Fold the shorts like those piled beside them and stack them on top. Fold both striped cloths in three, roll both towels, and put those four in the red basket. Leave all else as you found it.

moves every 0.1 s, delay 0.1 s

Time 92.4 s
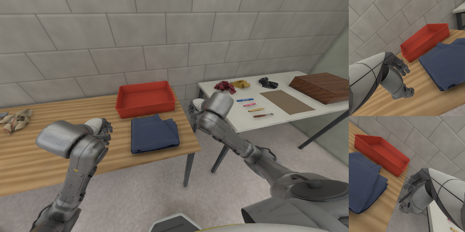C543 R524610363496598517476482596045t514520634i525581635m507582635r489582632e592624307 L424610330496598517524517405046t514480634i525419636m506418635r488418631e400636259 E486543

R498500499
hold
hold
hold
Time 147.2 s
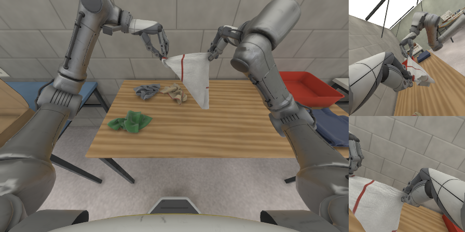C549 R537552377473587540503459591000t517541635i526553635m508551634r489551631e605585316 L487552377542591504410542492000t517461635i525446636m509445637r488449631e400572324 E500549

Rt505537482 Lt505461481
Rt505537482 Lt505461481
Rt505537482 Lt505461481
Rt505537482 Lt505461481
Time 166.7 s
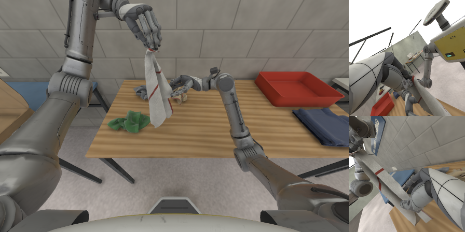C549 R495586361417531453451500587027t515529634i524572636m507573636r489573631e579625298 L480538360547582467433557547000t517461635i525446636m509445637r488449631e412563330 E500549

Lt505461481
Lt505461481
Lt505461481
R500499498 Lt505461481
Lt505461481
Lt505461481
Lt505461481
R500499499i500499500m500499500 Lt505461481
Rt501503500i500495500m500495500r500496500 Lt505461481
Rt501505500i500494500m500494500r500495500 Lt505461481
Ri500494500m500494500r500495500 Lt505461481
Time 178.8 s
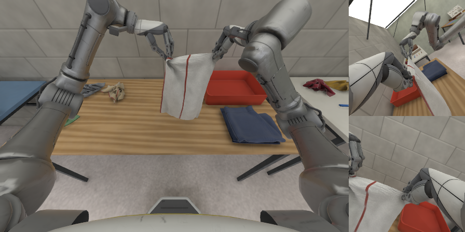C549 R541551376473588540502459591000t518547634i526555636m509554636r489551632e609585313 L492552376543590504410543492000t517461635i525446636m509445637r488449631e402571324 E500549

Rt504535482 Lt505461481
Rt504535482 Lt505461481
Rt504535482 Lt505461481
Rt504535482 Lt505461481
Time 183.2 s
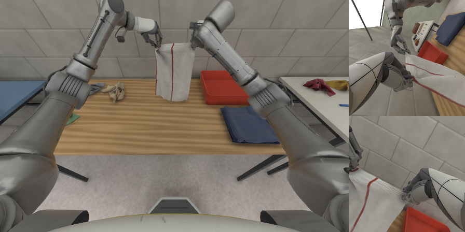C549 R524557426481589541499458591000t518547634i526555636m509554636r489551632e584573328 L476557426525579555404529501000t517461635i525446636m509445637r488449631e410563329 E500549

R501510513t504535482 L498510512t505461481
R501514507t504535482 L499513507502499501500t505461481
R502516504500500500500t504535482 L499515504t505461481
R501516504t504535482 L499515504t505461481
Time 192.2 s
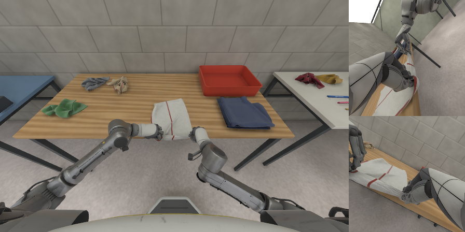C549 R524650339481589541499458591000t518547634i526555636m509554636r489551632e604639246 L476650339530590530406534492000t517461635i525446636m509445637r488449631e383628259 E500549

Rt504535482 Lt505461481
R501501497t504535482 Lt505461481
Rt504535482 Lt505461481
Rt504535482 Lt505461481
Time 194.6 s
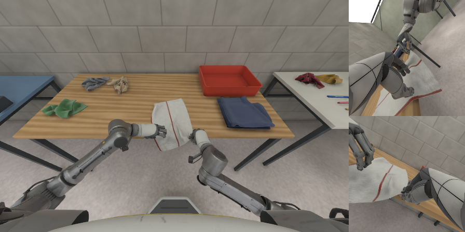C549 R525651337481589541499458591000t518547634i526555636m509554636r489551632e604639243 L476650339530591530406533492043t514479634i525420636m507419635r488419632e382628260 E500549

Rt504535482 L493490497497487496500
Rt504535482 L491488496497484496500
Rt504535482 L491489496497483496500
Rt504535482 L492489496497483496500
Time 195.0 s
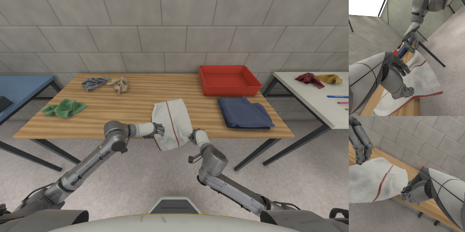C549 R525651337481589541499458591000t518547634i526555636m509554636r489551632e604639243 L473646339529590531410537477043t514479634i525420636m507419635r488419632e384631253 E500549

Rt504535482 L491489497497483496500
Rt504535482 L491489497497484496500
Rt504535482 L491488497497484496500e524516479
Rt504535482 L491488496497484496500
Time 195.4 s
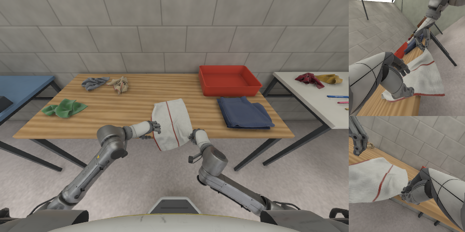C549 R525651337481589541499458591000t518547634i526555636m509554636r489551632e604639244 L469641338527590534421540455043t514479634i525420636m507419635r488419632e391637244 E500549

Rt504535482 L492490497497485496500
Rt504535482 L496494498499490498500
Rt504535482 L498497499
Rt504535482
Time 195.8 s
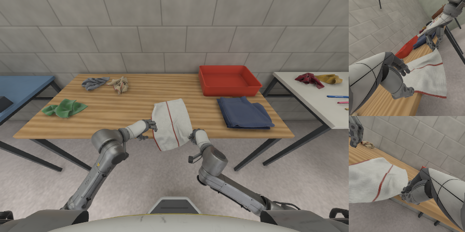C549 R524651337481589541499458591000t518547634i526555636m509554636r489551632e604639244 L466638337525590535433542439043t514479634i525420636m507419635r488419632e400642237 E500549

Rt504535482
R499497499t504535482 L499499499499499499500t500499500i500502500m500502500r500503500
R499489501500499499500t504535482 L496495501496495497500t501496500i500505500m500505500r500505500
R498481502500499498500t504535482 L493492503492491496500
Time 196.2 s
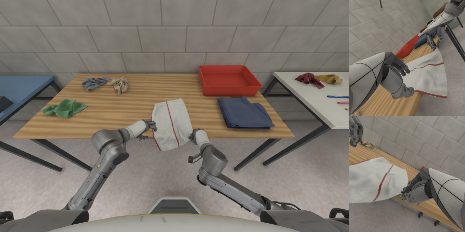C549 R524651337481589541499458591000t518547634i526555636m509554636r489551632e604639244 L466637337524590535434542438043t514479634i525420636m507420635r488420632e400643237 E500549

R498477504501499497500t504535482e500497520 L491490504491489495500t501496500
R498477503501499497500t504535482e500497521 L490489504491489495500t500498500i500502500
R498477503500498498500t504535482 L490489504491489495500t500491498i499506498m500503499
R498476503500498498500t504535482 L490490504491488494500t500499500i499500500m500501500
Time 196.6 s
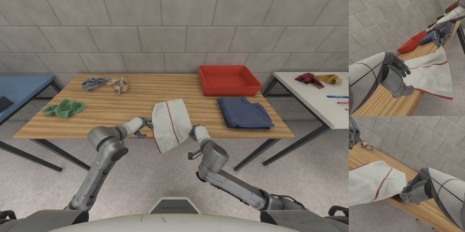C549 R524643338483590541496458591000t518547634i526555636m509554636r489551632e604639251 L462634338526592528447538425034t514475634i525425636m507424635r488424632e404644240 E500549

R498476503500499498500t504535482 L490490504491488494500t500497500i500502500m500501500
R498477503500499497500t504535482 L490489504491488495500t500493499i500504500m500502500
R498477503501499497500t504535482 L490490504490489495500t500502500i501498500m500499500
R497476504501498498500t504535482e496494525 L491490504491489494500t499504501
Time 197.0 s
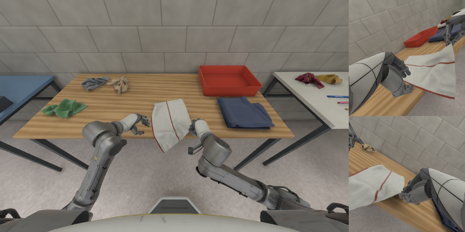C549 R523633340485590541493458591000t518547634i526555636m509554636r489551632e602638259 L458630340530593520463531412026t515470633i524429635m506426635r488424632e408645244 E500549

R495472507500498498500t504535482e495492532 L494492504491491493500
R493469510500497497500t504535482 L497494504491493491500
R491468511501496497500t504535482 L498495505491494490500
R491468511501496498500t504535482 L498495505492494490500
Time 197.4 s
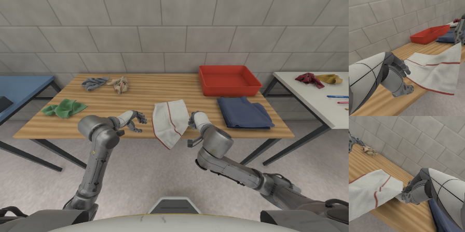C549 R521623343487590541489458590000t518547634i526555636m509554636r489551632e599635271 L456627342538592512478522405033t515474634i525425635m507425635r488424632e410645250 E500549

R491468511501497498500t504535482 L499494505492494490500
R492467511501497497500t504535482e489483538 L499495504492494489500
R492468511500497497500t504535482e490481538 L499496504492494489500
R492467511500496498500t504535482e490480536 L498496505492494489500
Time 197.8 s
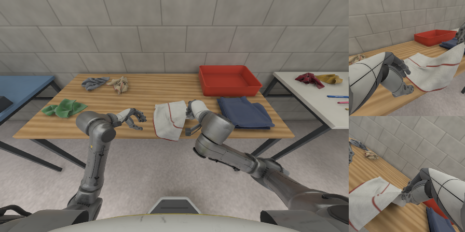C549 R517610348488590541483457589000t518547634i526555636m509554636r489551632e594629285 L456625344551586505489512401033t515474634i525425635m507425635r488424632e413645254 E500549

R491467511501496498500t504535482e489480533 L498495505492494490500
R492467511501497498500t504535482e489479531 L499495504492494489500
R493469510501497499500t504535482 L503496502496494488500
R494469510500497499500t504535482 L506498501500494486500e512505488
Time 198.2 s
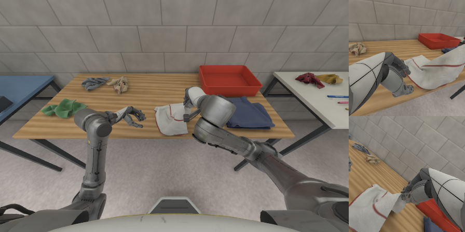C549 R514597353489591541477458588000t518547634i526555636m509554636r489551632e590621299 L456623346564577500499501400033t515474634i525425635m507425635r488424632e417646256 E500549

R495469510500497500500t504535482 L508498501501494485500e504505482
R494468511501497500500t504535482 L507498501501493485500e499503481
R494469511501497500500t504535482 L507499501502493485500e499503479
R494469511500497500500t504535482 L508499501502494485500e500503479
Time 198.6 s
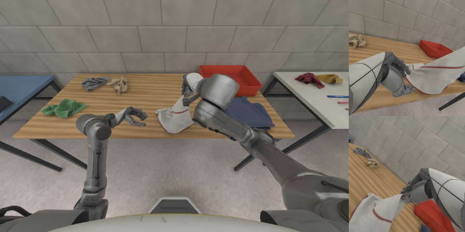C549 R511584358487591540473458587000t518547634i526555636m509554636r489551632e585612309 L459622347578563507508500400033t515474634i525425635m507425635r488424632e419647250 E500549

R495469511500497500500t504535482 L508498501502494485500e501502480
R495471510501497500500t504535482 L507498500501494486500e502502482
R497482505t504535482 L505499499501496491500e503501489
Rt504535482
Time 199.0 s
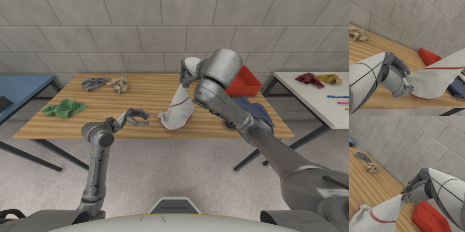C549 R509572363486591540469458585000t518547634i526555636m509554636r489551632e582603317 L463621348588545515517500401033t515474634i525425635m507425635r488424632e420648241 E500549

R501499499t504535482
Rt504535482
Rt504535482
R500499499500499500500t504535482
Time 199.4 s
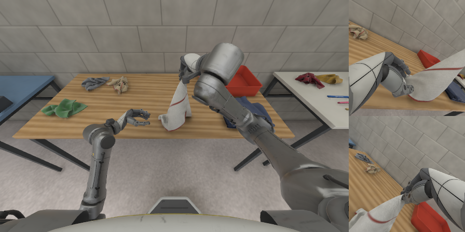C549 R509570363486590540469457585000t518547634i526555636m509554636r489551632e581602318 L463621348589542516518500402033t515474634i525425635m507425635r488424632e420649240 E500549

R501499499t504535482
Rt504535482 L501499499
R501500498t504535482
Rt504535482
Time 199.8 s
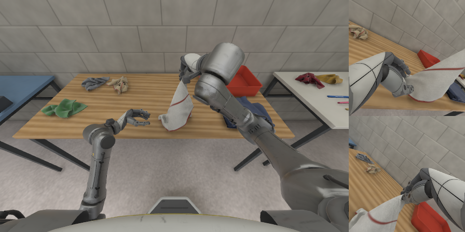C549 R509570363485591540468457585000t518547634i526555636m509554636r489551632e582602318 L463621348589542516518500402033t515474634i525425635m507425635r488424632e420649240 E500549

Rt504535482
Rt504535482
Rt504535482
Rt504535482
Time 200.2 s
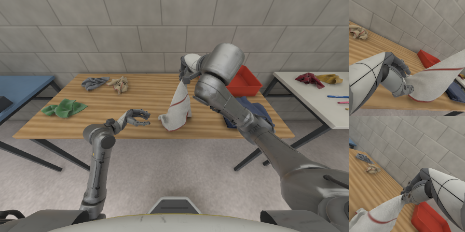C549 R509571363485590540469457585000t518547634i526555636m509554636r489551632e582602318 L463621348589542516518500402033t515474634i525425635m507425635r488424632e420649240 E500549

Rt504535482
Rt504535482
Rt504535482
Rt504535482
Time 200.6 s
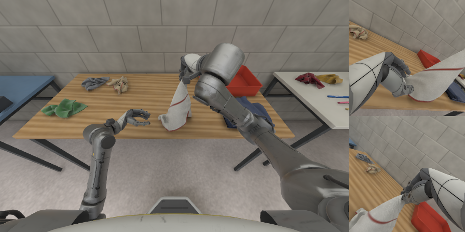C549 R509571363485590540469457585000t518547634i526555636m509554636r489551632e582602318 L463621348589542516518500402033t515474634i525425635m507425635r488424632e420649240 E500549

Rt504535482
Rt504535482
Rt504535482
Rt504535482
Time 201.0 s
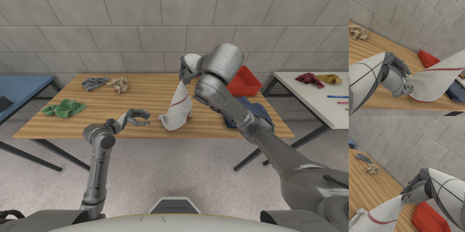C549 R509571363485590540469457585000t518547634i526555636m509554636r489551632e582602318 L463621348589542516518500402033t515474634i525425635m507425635r488424632e420649240 E500549

Rt504535482
Rt504535482
Rt504535482
Rt504535482
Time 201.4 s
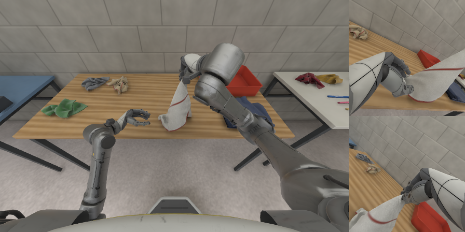C549 R509571363485590540469457585000t518547634i526555636m509554636r489551632e582602318 L463621348589542516518500402033t515474634i525425635m507425635r488424632e420649240 E500549

Rt504535482
Rt504535482
Rt504535482
Rt504535482
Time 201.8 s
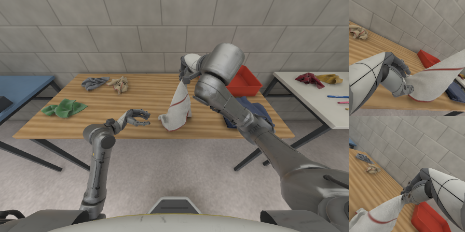C549 R509571363485590540469457585000t518547634i526555636m509554636r489551632e582602318 L463621348589542516518500402033t515474634i525425635m507425635r488424632e420649240 E500549

Rt504535482
Rt504535482
Rt504535482
Rt504535482
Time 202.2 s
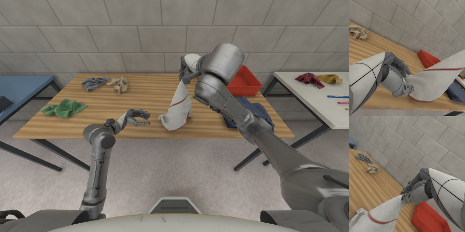C549 R509571363485590540469457585000t518547634i526555636m509554636r489551632e582602318 L463621348589542516518500402033t515474634i525425635m507425635r488424632e420649240 E500549

Rt504535482
Rt504535482
Rt504535482
R501499499t504535482
R503494502500503498500t504535482 L502496500
R506488505501507495500t504535482 L503492502e493498508
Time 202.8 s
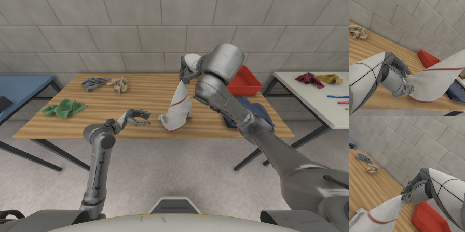C549 R509571363486591540469458585000t518547634i526555636m509554636r489551632e582602318 L463621348589542516518500402033t515474634i525425635m507425635r488424632e420649240 E500549

R507484508502509493500t504535482 L504490503e489497510
R508483508503510493500t504535482 L504489503500499500500e489497510
R508482508503510493500t504535482 L505489503e495498510
R509483508502510493500t504535482 L505489502
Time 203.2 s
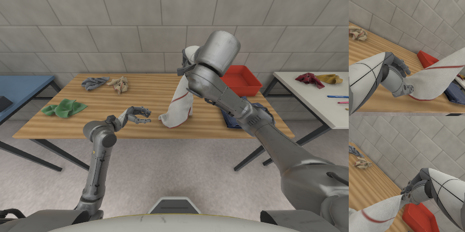C549 R513564367499590544476458587000t518547634i526555636m509554636r489551632e580594323 L465617350589543517519500402033t515474634i525425635m507425635r488424632e417648243 E500549

R508483509502509493500t504535482e510461513 L505489502
R508483508502509492500t504535482e526442513 L505489503500499500500
R509482509503510492500t504535482e530430511 L505488503
R510483508502510493500t504535482e525431506 L505488503500499500500
